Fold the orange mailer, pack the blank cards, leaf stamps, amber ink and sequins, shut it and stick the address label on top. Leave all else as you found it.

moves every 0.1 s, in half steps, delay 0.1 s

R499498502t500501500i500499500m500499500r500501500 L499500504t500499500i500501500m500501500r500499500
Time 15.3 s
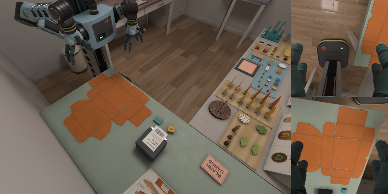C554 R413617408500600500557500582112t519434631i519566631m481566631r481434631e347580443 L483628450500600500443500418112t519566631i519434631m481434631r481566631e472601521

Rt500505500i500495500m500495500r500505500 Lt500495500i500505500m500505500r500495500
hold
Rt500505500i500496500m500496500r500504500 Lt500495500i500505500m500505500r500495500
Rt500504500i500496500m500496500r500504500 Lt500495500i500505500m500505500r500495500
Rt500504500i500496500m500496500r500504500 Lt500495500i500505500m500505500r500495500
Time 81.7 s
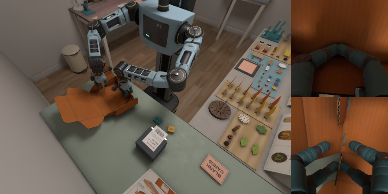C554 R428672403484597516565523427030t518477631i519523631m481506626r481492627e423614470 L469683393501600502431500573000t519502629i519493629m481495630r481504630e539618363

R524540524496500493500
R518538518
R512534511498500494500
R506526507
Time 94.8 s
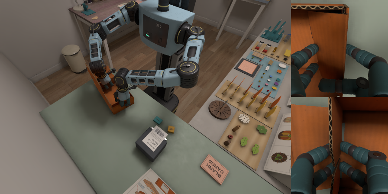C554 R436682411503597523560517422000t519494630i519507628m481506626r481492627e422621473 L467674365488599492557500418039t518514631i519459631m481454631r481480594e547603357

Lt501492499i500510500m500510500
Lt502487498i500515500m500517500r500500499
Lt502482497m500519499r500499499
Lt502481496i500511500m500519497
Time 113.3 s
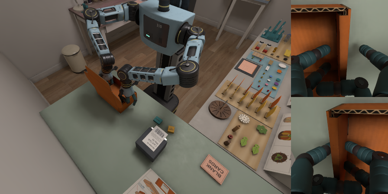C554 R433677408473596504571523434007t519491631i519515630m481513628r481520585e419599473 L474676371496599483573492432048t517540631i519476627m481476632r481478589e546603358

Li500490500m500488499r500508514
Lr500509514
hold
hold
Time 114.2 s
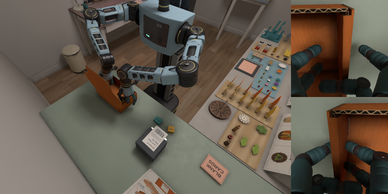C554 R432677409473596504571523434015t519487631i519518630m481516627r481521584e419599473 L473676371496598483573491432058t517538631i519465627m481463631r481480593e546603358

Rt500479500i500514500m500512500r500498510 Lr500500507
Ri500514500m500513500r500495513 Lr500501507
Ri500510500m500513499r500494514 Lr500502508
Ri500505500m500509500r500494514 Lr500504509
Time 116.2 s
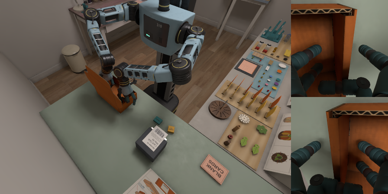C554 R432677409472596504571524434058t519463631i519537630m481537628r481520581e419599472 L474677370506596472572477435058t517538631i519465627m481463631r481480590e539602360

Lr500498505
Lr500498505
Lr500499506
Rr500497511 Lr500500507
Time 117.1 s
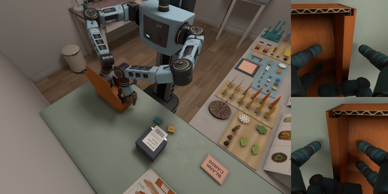C554 R432677409475597503572520433058t519463631i519537630m481537628r481519583e419599473 L474677370503597477573482434058t517538631i519465627m481463631r481481589e540603360

R496402509476500474500m500500501r500500505 L518396489523508522500i500499501r500500505
R472412527482500482500m500500502r500501504e478470581 L543416462514528513500t501499500i500499502r500499503
R444436544i500500501r500501504e482478582 L566452435507548502500i500500502r500498501
R417460558498500494500m500500502r500501504e486490581 L580482412503562495500i500500502
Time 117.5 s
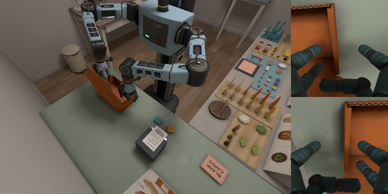C554 R429662411489599490573501432058t519463631i519537630m481537629r481519590e414595487 L477661367490599489567499425058t518538631i519464629m481463631r481481594e555599356

R405474561m500500502e491494582 L586494404500566494500i500499502r500499499
R399478555 L590494403500566492500
R396480543 L593494404498566492500
R392478521 L593494404498568492500
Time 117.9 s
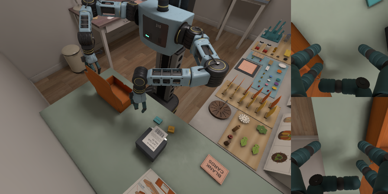C554 R412657421491599489573499432058t519463631i519537631m481537631r481520593e412593502 L492660350490599494532498405059t518537631i519463631m481463631r481480594e572598355

R387478500 L592496402498568492500
R387478483501500502500 L590496403498568492500
R393478477 L590496403498568492500e541496513
R428484482 L591496405498568494500
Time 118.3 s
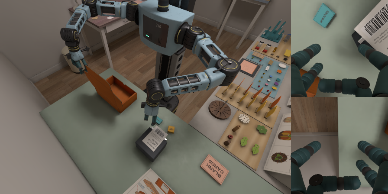C554 R392653421492599490573499432058t519463631i519537631m481537631r481520593e412594503 L508659333492600497491497400059t518537631i519462631m481463631r481480594e585599357

R466492491 L590496403498568494500
R493498498 L591496405498566492500
L591494405498568492500
L591494405498568492500
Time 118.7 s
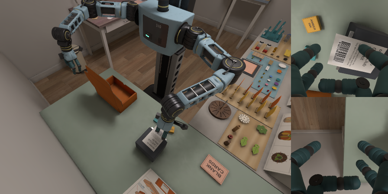C554 R385651419491599490574500432058t519463631i519537631m481537631r481520593e412594499 L524658315495600500452497412059t518537631i519462631m481463631r481480594e590599359

L591494405498568492500
L589494405496568493500
L584494411496564495500
L557496439497544497500
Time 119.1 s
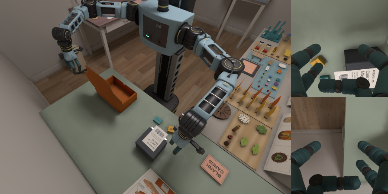C554 R385652419491599490573500432058t519463631i519537631m481537631r481520593e412594499 L540657298498600501420499440059t518537631i519462631m481463631r481480594e589599358

L529498471497522497500
hold
hold
hold
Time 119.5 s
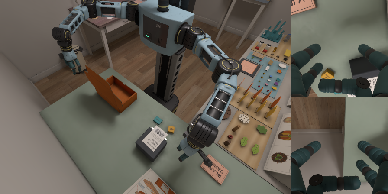C554 R385652419491599490573500432058t519463631i519537631m481537631r481520593e412594499 L546657292500600500412500452059t518537631i519462631m481463631r481480594e586599357

hold
L501498502500500500500
R499500504
hold
hold
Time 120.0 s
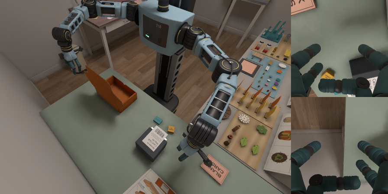C554 R385652419491599490573500432058t519463631i519537631m481537631r481520593e412594499 L546657292500600500412500452059t518537631i519462631m481463631r481480594e586599357

hold
hold
B503501504
B511503518
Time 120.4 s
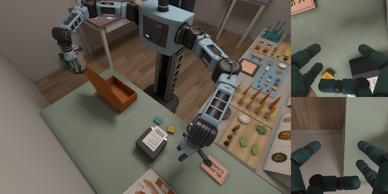C554 R385652419491599490574500432058t519463631i519537631m481537631r481520593e412594499 L546657292500600500412500452059t518537631i519462631m481463631r481480594e586599357

B522506536
B532508552
B538510560
L501504498 B538511562
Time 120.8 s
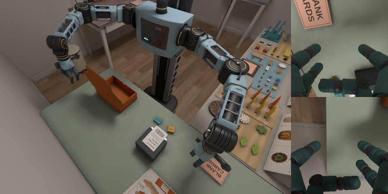C554 R388652394492599489581500441058t519463631i519537631m481537631r481520593e407594480 L562657285500600500419500442059t518537631i519462631m481463631r481480594e593599355

B534510555
B526507542
B514503524
hold
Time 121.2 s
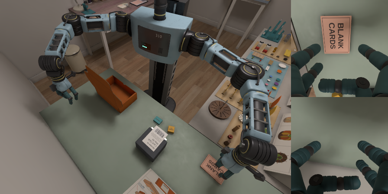C554 R396652360493599488588500453058t519463631i519537631m481537631r481520593e401593446 L584658278500600500428500431059t518537631i519462631m481463631r481480594e606599353

R496498509
hold
hold
hold
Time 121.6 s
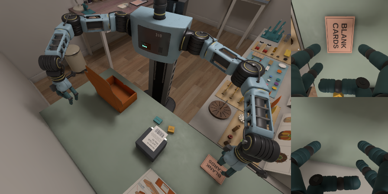C554 R396651361494599487589500454058t519463631i519537631m481537631r481520593e401593444 L584656280500600500428500430059t518537631i519462631m481463631r481480594e607599353

hold
hold
hold
hold
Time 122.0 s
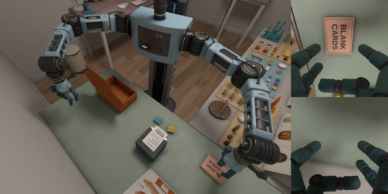C554 R396652360494599488589500454058t519463631i519537631m481537631r481520593e401594443 L584657279500600500428500430059t518537631i519462631m481463631r481480594e606599353

hold
hold
L500524500t500508500i500492500m500492500r500540534
L502550499t500520500i500480500m500480500r500570538
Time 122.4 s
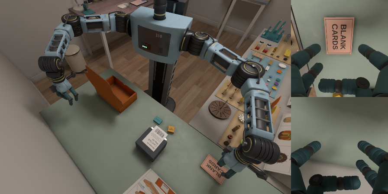C554 R396652360494599488589500454058t519463631i519537631m481537631r481520593e401594443 L584657279500600500428500430059t518538631i519462631m481463631r481480594e606599353

L502570499r500567532
L502570501i500487500r500552510
L501548502r500527500
L501522504
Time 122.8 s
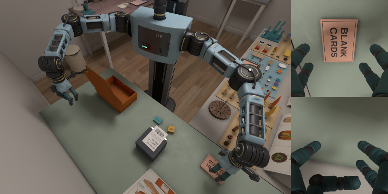C554 R396652360494599488589500454058t519463631i519537631m481537631r481520593e401594443 L585669278500600500428500430097t518557631i519444631m481444631r481548632e605603352

hold
hold
L499498502
L499504502
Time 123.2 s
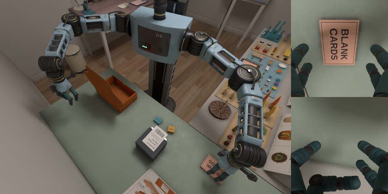C554 R396652360494599488589500454058t519463631i519537631m481537631r481520593e401594444 L585670278500600500428500430098t518557631i519443631m481443631r481556631e605604352

L502530501
L504558501
L504568501
L502558501
